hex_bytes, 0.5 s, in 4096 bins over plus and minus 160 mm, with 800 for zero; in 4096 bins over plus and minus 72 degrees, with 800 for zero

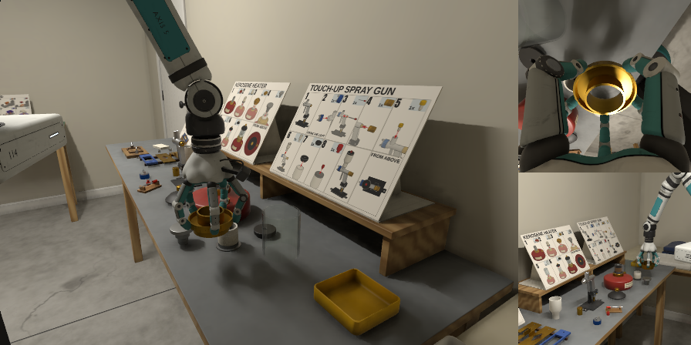R -109 295 625, -1 100 1, -100 -1 3, 90, tips 0 -53 146, 52 -17 146, 32 43 146, -31 43 146, -50 -16 146. Camera 402, 0 30 95, 100 1 0

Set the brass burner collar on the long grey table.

AB67C2B3F80680C8D5859800800800800800800800800800800800800800800800
